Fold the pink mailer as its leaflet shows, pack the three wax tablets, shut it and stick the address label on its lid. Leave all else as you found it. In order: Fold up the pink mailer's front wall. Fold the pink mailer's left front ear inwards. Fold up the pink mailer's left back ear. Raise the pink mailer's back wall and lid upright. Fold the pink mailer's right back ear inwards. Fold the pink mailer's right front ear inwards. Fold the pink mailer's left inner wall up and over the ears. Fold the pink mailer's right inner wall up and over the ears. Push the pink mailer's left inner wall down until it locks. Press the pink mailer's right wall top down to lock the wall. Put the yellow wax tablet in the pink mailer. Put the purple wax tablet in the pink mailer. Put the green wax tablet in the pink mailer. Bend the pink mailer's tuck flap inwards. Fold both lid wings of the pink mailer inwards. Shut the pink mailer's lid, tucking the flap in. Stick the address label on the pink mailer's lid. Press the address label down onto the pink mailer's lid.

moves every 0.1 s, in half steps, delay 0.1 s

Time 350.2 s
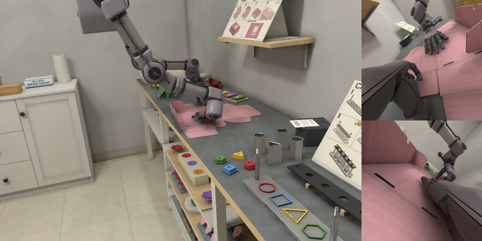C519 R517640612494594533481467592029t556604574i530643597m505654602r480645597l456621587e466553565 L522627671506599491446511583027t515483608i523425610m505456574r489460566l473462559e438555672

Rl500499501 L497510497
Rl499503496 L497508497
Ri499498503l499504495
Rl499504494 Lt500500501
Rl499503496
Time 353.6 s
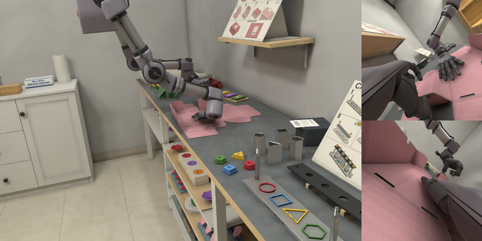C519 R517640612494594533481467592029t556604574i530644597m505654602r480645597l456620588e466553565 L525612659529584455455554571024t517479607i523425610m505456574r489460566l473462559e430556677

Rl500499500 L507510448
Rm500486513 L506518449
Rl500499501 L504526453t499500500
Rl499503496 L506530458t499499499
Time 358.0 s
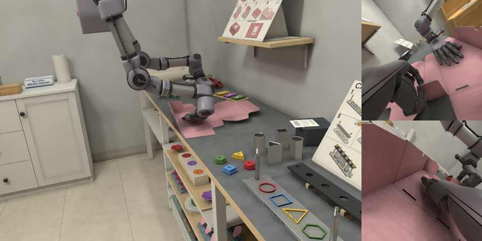C519 R505638606493597524473475593031t556604574i530644596m505655600r480646596l456620588e450558564 L525616657510597478463524590000t514464608i521451610m505456565r488459557l473462552e440554667

Rm500492508 L459484493501506476500
Rm500495504r500498502 L453488490503504466500m500499499r500498499l500499499
Rm500491508 L452492489506502460500
R500508497i500499502m500495504 L449500489507502459500
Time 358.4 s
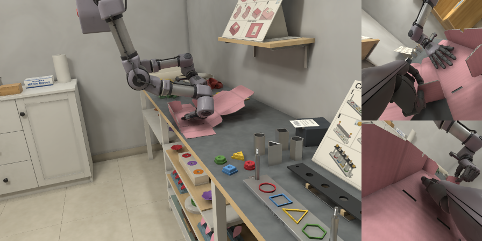C519 R505638606493597525472474593030t556604574i530644596m505655601r480645597l456620588e450558564 L516612656531593480473529592000t513463608i521451610m505455563r488457556l472461551e423559665

Rm500492506 L448508487509500460500
Ri500498503m500494505 L449516489509496460500
Rm500492507 L451522487507492462500
Rm500494506r500498502 L456528490507490465500
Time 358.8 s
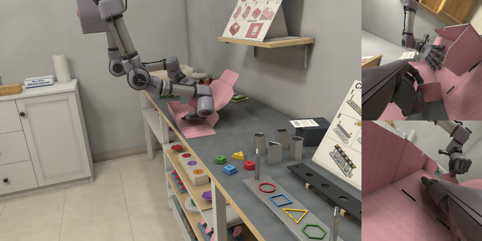C519 R505638606493597524472475593030t556604574i530644596m505654599r480645597l456620588e450558564 L509612654555583487478529593000t512463607i521451610m505455563r488457556l472460551e408560662

Ri500497503 L465530490507492470500t507486493l500499500
Rr500498503 L473528493506494480500
L483524494501496490500
Rm499494507l500499501 L492518497
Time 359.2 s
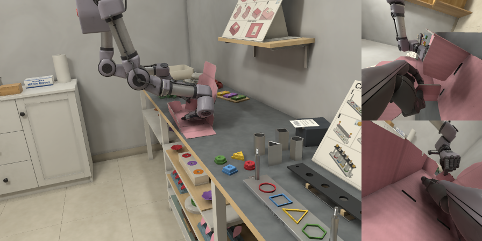C519 R505638606493597524473475593030t556604574i530644596m505654599r480645597l456620588e450558564 L503616653569572494478529593000t512463607i521451610m505455563r488457556l472460551e395559659

Rm499494508r500498502l500502497
Rr500497503
Ri500497503 Lt508486494i499514488
Rm499493508
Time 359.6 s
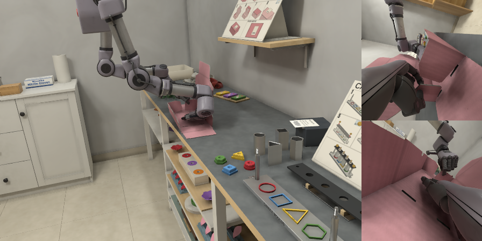C519 R505638606493597524473475593030t556604574i530644596m505655600r480645597l456620589e450558564 L503616653570571494478529593000t512462607i521451610m505455563r488457556l472459551e393558659

Rm499493508 L499512499501500496500
Ri500497503m499492509 L496514499503500492500
L496516499500500494500
R499506496i500497504 L499514499
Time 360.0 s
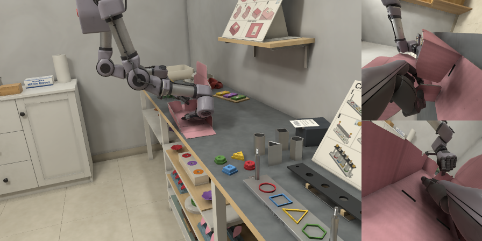C519 R505638606493597525473475593030t556604574i530643596m505655600r480645597l456620588e450558564 L502617653573569495479529593000t513463607i521451609m505455563r488457556l472459551e393558659

R499496496i499496504m499492510
R499480493
R496448479493506499500i500498502m499492509
R493420459494510500500i500502499m499490509r500501499
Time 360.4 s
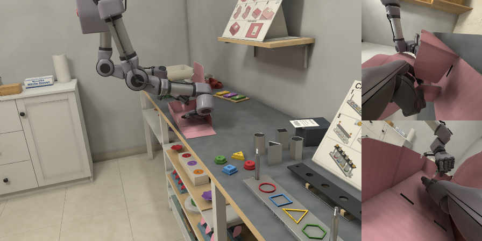C519 R505635606494597523473476593025t556604574i530639600m505649607r480643600l456620588e448558564 L502618653573568495479529593000t513463607i521451609m505455563r488457556l472459551e392558660

R486422426494516500500i500503497m500503496r500502498
R483436404494522500500m500507492
R480444390493526501500i500501498m500509490 L500506497500500500500
R480444393493530507500i500501499
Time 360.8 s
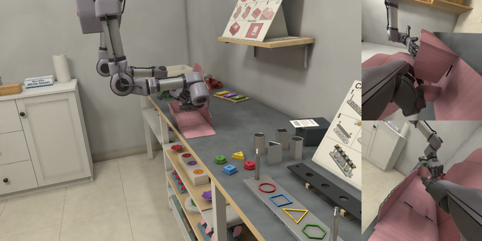C519 R503620590497598520486480597027t556604574i530642598m505650606r480645598l456620588e435560552 L502618653573568494480529593000t513463607i521451609m505455563r488457556l472459551e393558660

R479440408493542524500
R479436428493554544500m500501499
R482434450493562558500
R483442466494558559500
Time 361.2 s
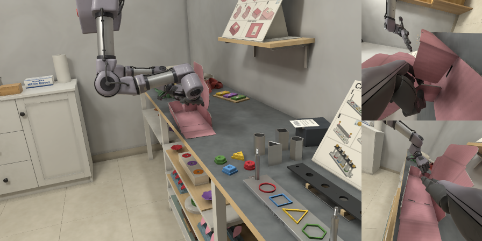C519 R498607572482597517522487597029t556604574i530643597m505653602r480645598l456620588e426556528 L502618653573568494480529593000t513463607i521451609m505455563r488457556l472459551e393558660

R489466483497536537500 Lt508486493i499515488
R496488493499516516500
hold
R500500500500500500500
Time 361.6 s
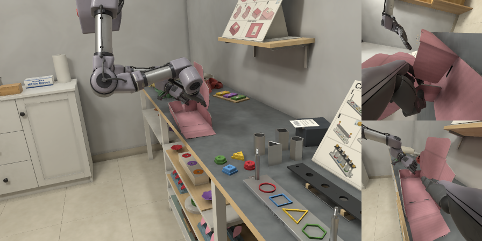C519 R496601569465591521545497589029t556604574i530643597m505653602r480645598l456620588e426552518 L502618652573568495480529593000t513463607i521451609m505455563r488457556l472459551e393558660

hold
Rt510492504i499495505m500498502
Rt522468520i499488512m500487511r501494506
Rt515438539i497474522m500474518r502484514l501497504
Rt481414546i497472520m500462519r502477518l502492508
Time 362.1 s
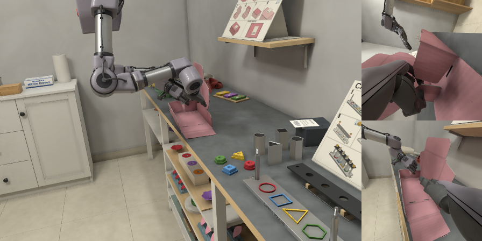C519 R496600569465591521545497589033t565596579i530638602m505650605r480644599l456620588e426552518 L502618652573568495480529593000t513463607i521451609m505455563r488457556l472459551e393558660

Rt443412532i498480513m500466513r503475516l504484514
Rt448444515i498485507
Rt464469500m500491502r501486506
Rt485488497r501490503l501497502
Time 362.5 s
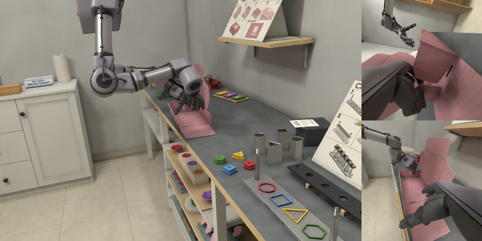C519 R496601569465591521545497589095t530500626i527611622m505609625r483616619l459606601e426552518 L502618652573568495480529593000t513463607i521451609m505455563r488457556l472459551e393558660

Rt493494498
hold
Rt499501500i500497501m500499500l500499500
R521506504500510506500t500505501i499491501m500495500r500496500l501497502
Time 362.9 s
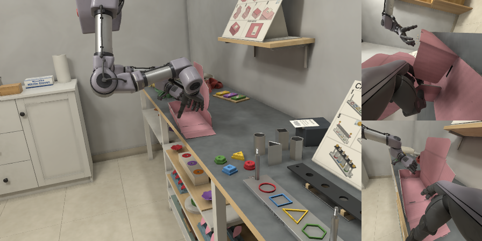C519 R496600569465591521545497589096t515488623i526606624m505607625r484606622l460602603e426552518 L502618652573568495480529593000t513463607i521451609m505455563r488457556l472459551e393558660

R554514514499524516500t500505501i499491501m500492500r501492500l501495503 Lt509486493
R576516523499532521500t500507501m500495500r500495500l501494503
R581518524500534523500t500505500i500498500m500495500r500495500l500498501
R571522528500530517500t500503500i500498500m500499500r500496500l500498501
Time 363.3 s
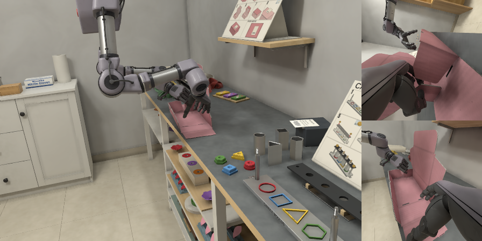C519 R505603572460588526557502582089t515494624i525596625m505600625r484600622l461597606e433555525 L502618653573568495480529593000t514463607i521451609m505455563r488457556l472459551e393558660

R562524540499522513500t500507501i500496501m500498500
R538520535499512507500t500501500i500500501m500498500r500499500
R516516516i500501500r500499500
R500516500m500498500
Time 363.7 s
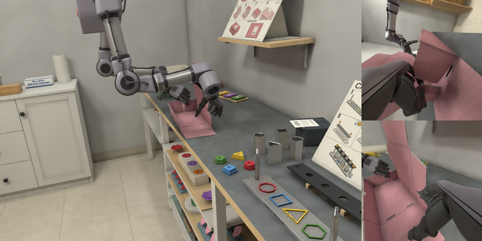C519 R518607580455583533569509572080t515500625i525594626m505598625r485596622l462595607e444558537 L502618653573568495480529593000t515463608i521451609m505455563r488457556l472459551e392558660

R499516499t500498500
R493512499501504501500t500499500
R486506497503510503500
R472506500506518506500
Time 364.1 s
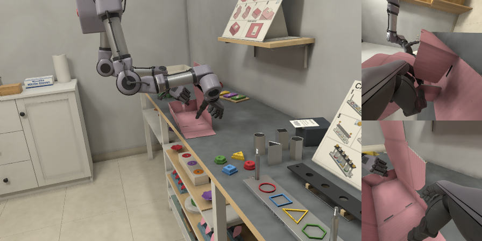C519 R518609580456583534570508571083t515498625i525596625m505596625r485596622l462595607e444558538 L502618653573568495480529593000t515463608i521451609m505455563r488457556l472459551e393558660

R460508506507526507500
R450508513510534510500
R445508521514538511500
R448508533514538511500
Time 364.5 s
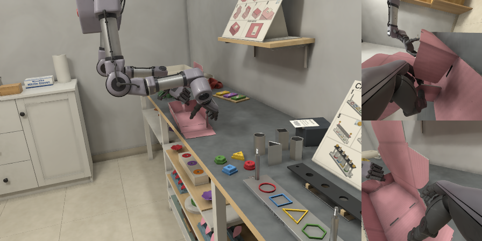C519 R512610581460579546582508557084t515498624i525597625m505596625r485596622l462595607e432558535 L502618652573568495480529593000t515463608i521451609m505455563r488457556l472459551e393558660

R453508541513536510500i500498501
R463506548510534510500
R472504551510534510500
R482504552513530510500
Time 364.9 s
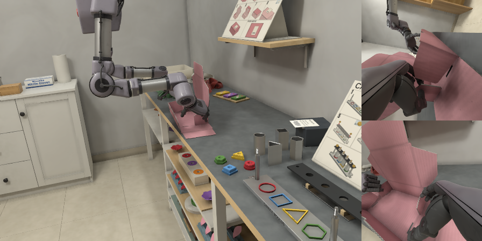C519 R503610591471571564594509532084t515498624i525597626m505596625r485596622l462595607e414557544 L502618652573568495480529593000t515463608i521451609m505455563r488457556l472459551e393558660

R491504551516526510500i500497500
R504504541518520507500
R513504533521516504500
R514504525524516501500
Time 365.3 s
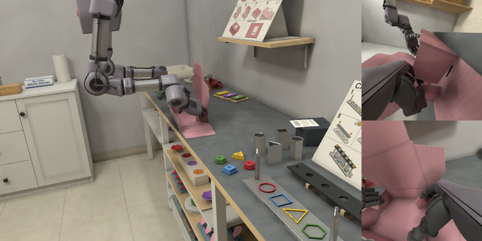C519 R502611601480561577598512516082t515498624i525593626m505596625r485596622l462595607e410557552 L502618653573568495480529593000t515463608i521451609m505455563r488457556l472459551e393558660

R513504521521516499500i500502500
R508506514517514497500i500503500
R506504508511510497500
R493496487493498499500i500502499
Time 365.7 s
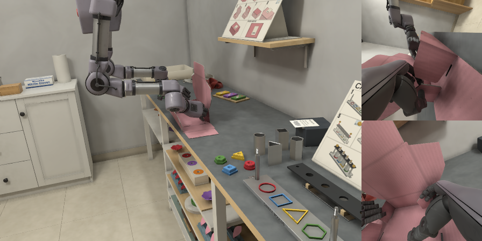C519 R505611605488550586599510508082t515498624i525594626m505596625r485596622l462595607e411557552 L502618652573568495480529593000t515463608i521451609m505455563r488457556l472459551e393558660

R475486463472480503500i500502499
R476482442463468500500
R489482432467466496500i500502500
R480478424476470490500i500501500
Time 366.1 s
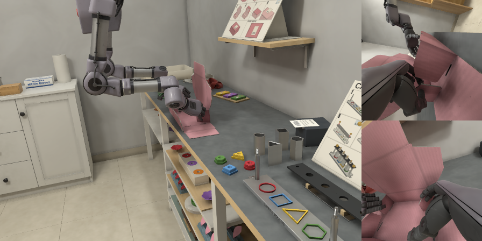C519 R502610599480561576598511517083t515498624i525596625m505596625r485596622l462595607e409557549 L502618653573568495480529593000t515463608i521451609m505455563r488457556l472459551e393558660

R458474418483478486500i500499500
R443480429483474472500
R449488446477460452500
R456494462472450441500
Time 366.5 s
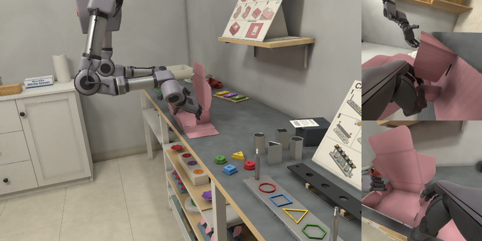C519 R494605582475575561594503535083t515498624i525596625m505596625r485596622l462595607e405552530 L502618652573568495480529593000t515463608i521451609m505455563r488457556l472459551e393558660

R458498466469448438500
R458500466469446435500
R458502466470446436500
R451512467470452442500
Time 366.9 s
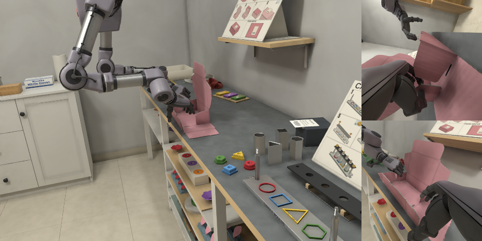C519 R486605573496593537569476568083t515498624i525595625m505596625r485596622l462595607e398544519 L502618652573568495480529593000t515463608i521451609m505455563r488457556l472459551e393558660

R439526467475458449500
R452524477484472467500
hold
R499502499
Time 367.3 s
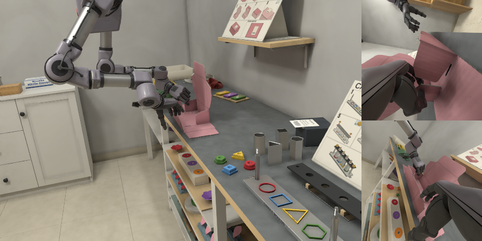C519 R476609566522595523535471589083t515498624i525595625m505596625r485596622l462595607e390535512 L502618652573568495480529593000t515463608i521451609m505455563r488457556l472459551e393558660

hold
hold
hold
R517522497500496500500
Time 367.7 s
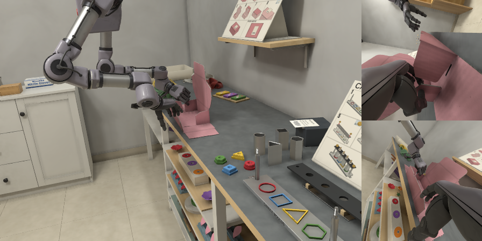C519 R477609566522595523535471589083t515498624i525595625m505596625r485596622l462595607e390536512 L502618652573568495480529593000t515463608i521451609m505455563r488457556l472459551e393558660

R533542496500494500500
R542540500
R538522504500498500500
R533512504
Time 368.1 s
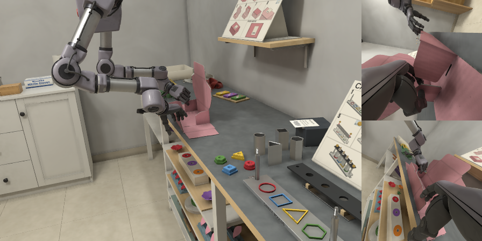C519 R482615566521595524532470590083t515498624i525595625m505596625r485596622l462595607e396541514 L502618652573568495480529593000t515463608i521451609m505455563r488457556l472459551e393558660

R528508506
R533500510500498500500m500500501
R535500513
R541502521501498499500
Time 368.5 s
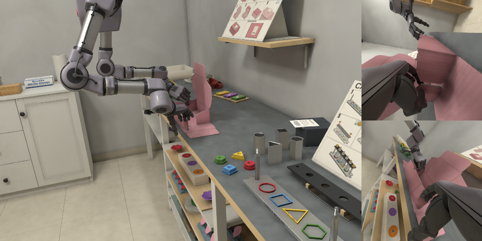C519 R489616567521595524531470590082t515498624i525595625m505595625r485596622l462595607e402545517 L502618652573568495480529593000t515463608i521451609m505455563r488457556l472459551e393558660

R542504531503498500500m500502500
R538506541503498500500
R528508548503498500500
R514506554503498500500m500502500
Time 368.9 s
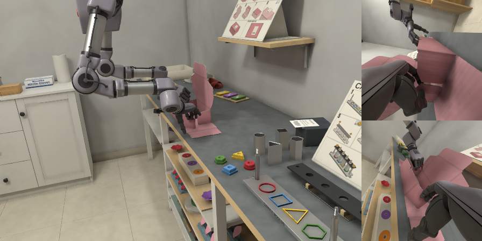C519 R498617574521594527530468590082t515498624i525595625m505595626r485596622l462595607e409551525 L502618652573568495479529593000t515463608i521451609m505455563r488457556l472459551e393558660

R503504554504498504500
R487504552508504520500i500503500m500500499
R475506551510512535500m500499500
R462506547510516541500i500503500
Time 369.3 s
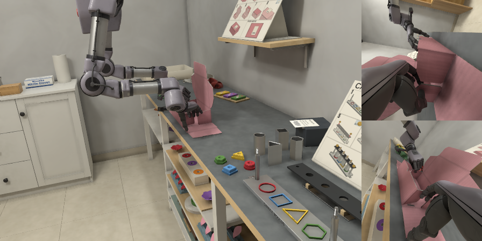C519 R499618585516594530531466589083t515498624i525594625m505597626r485596622l462595607e410555537 L502618652573568495479529593000t515463608i521451609m505455563r488457556l472459551e393558660

R453508538511518540500r500501500
R449510528513518538500
R452512520514518534500
R459512513511514525500
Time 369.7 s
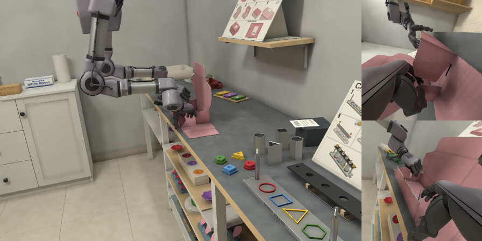C519 R489620594493592537552471581083t515498624i525597625m505596626r485596622l462595607e407555546 L502618653573568495480529593000t515463608i521451609m505455563r488457556l472459551e393558660

R466510506508510517500
R479506501
R494500497i500499500
R523478489
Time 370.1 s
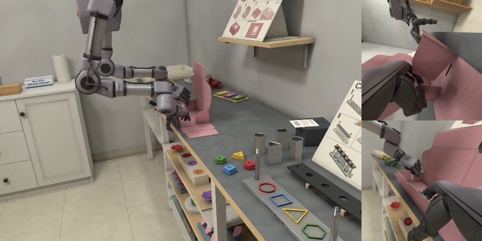C519 R481621596484588544562474575084t515498624i525597625m505596626r485596622l462595607e403554546 L502618653573568495480529593000t515463608i521451609m505455563r488457556l472459551e393558660

R544454476499498499500
R551424458497490492500i500499500
R542410443494478483500
R542434438497458466500
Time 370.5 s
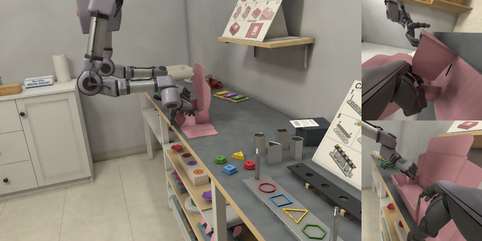C519 R489612591485589543559473576083t515498624i525596625m505596626r485596622l462595607e407555539 L502618653573568495480529593000t515463608i521451609m505455563r488457556l472459551e393558660

R545470443503438455500
R540498458510426459500
R528510475517418469500
R518516493523416480500
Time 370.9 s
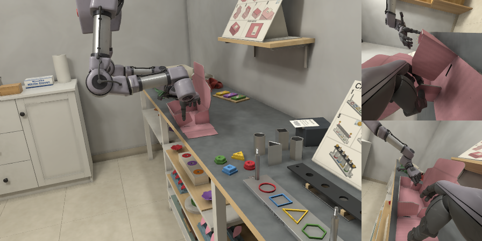C519 R498604579492591540507460591083t515498624i525596625m505596626r485596622l462595607e430554522 L502618652573568495480529593000t515463608i521451609m505455563r488457556l472459551e393558660

R511516500523420486500
R506510503514448492500
hold
hold
